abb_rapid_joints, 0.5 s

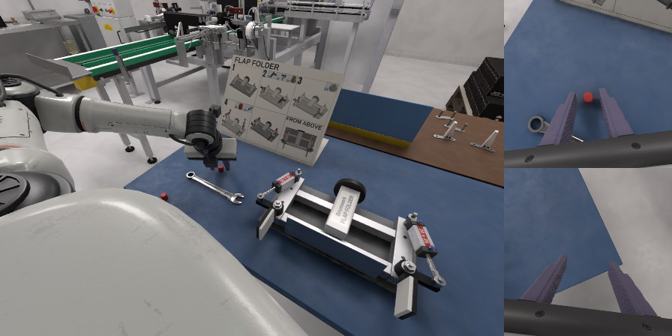R joints 85 80 -74 127 -101 85 63, 436 -349 143, 38 -3 -92, -28 -96 -8, 70. L joints 83 93 -100 124 -131 72 87, 399 506 26, 35 36 -86, 71 -70 0, 38. Torso joints 356. Base. Camera 127 61 482, 50 54 -67, 73 -68 0
T_ROB_R: MoveAbsJ [85.3,80.3,-74.0,126.8,-101.2,85.3,63.2], vmax, fine, tool0;
T_ROB_R: g_MoveTo 70.4;
T_ROB_L: MoveAbsJ [83.5,93.0,-100.5,124.3,-130.7,71.9,87.0], vmax, fine, tool0;
T_ROB_L: g_MoveTo 38.3;
Set_torso [356.2];
Set_base [0.0,0.0,0.0];

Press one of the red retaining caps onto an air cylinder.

T_ROB_L: MoveAbsJ [82.6,92.6,-101.1,123.6,-131.7,70.6,87.6], vmax, fine, tool0;
T_ROB_L: g_MoveTo 0.3;
